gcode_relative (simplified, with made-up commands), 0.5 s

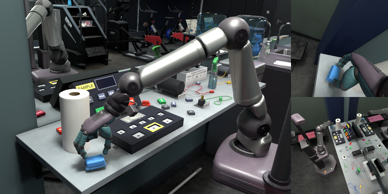R 441 432 58, 0 0 -100, 61 79 0, 48, tips 15 17 124, 23 79 125, 6 80 124, -10 41 59, -22 41 53. Base. Camera -30 942 514, 48 -80 -36, -85 -53 5

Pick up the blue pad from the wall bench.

G91 G1 X-5.5 Y-85.3 Z23.0 A0.1 B-0.1 C-19.2 S51.5
M100 (thumb) 0.1 -6.1 0.0
M100 (index) 0.2 1.9 1.1
M100 (middle) 0.0 1.0 0.0
M100 (ring) 0.1 -1.1 4.1
M100 (little) -0.2 -1.0 3.2
